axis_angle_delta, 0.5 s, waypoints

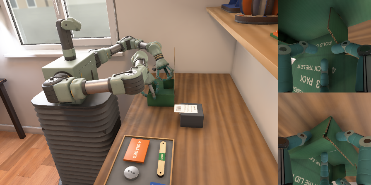R 448 97 67, 26 4 -97, -38 92 -6, 59, tips 0 -40 145, 32 16 141, -33 19 146. L 533 280 86, 39 -44 -81, 19 90 -39, 32, tips 0 24 133, 21 -12 133, -20 -12 133. Base. Camera 596 -934 622, -19 87 -46, 98 18 -7

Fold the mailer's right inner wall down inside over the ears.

right position: 0.0 -0.3 -2.6; rotation: -0.93 0.36 0.00 2.5; gripper: 4.2; thumb: 0.0 0.5 -0.1; index: -0.2 -0.1 0.0; middle: 0.1 -0.1 0.0
left position: 0.0 0.0 -0.9; rotation: -0.67 0.74 0.00 1.2; gripper: 3.7; thumb: 0.0 0.7 0.4; index: 0.0 0.0 -0.1; middle: 0.0 0.0 0.0
base: 0.0 0.0 0.0
